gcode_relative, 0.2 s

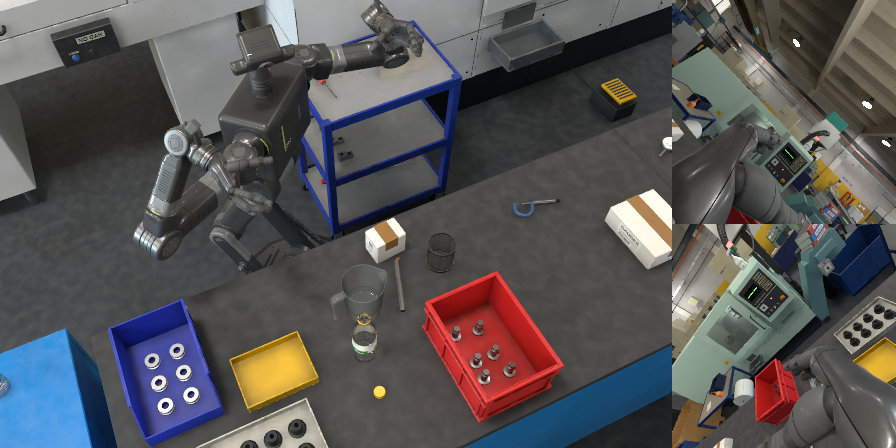R 220 -433 505, 90 40 -19, 34 -90 -27, 95, tips 15 -8 124, 21 101 126, 4 103 126, -12 103 122, -28 102 104. L 357 90 525, 7 -99 9, -96 -9 -26, 96, tips 15 12 123, 21 -106 124, 4 -106 125, -13 -107 122, -28 -104 102. Camera 752 -1236 1641, -24 53 -81, 93 36 -5

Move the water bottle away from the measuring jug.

T1 G91 G1 X20.8 Y-19.8 Z-20.2 A-2.1 B1.9 C4.2 S95.8
T2 G91 G1 X-0.5 Y0.5 Z0.1
